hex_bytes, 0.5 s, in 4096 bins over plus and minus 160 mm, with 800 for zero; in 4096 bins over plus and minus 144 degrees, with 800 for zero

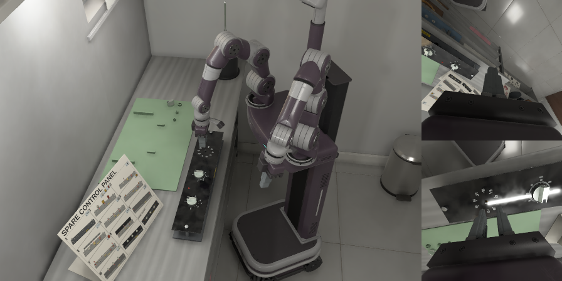R -77 1345 1392, -1 100 1, -18 1 -98, 25. L 154 1163 984, -20 98 -7, 35 0 -94, 0. Base. Camera 2309, -2 69 72, 100 3 0

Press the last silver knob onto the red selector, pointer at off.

8077FC7FD7FE800800BC18088007FC800800800FFF6C65D8801
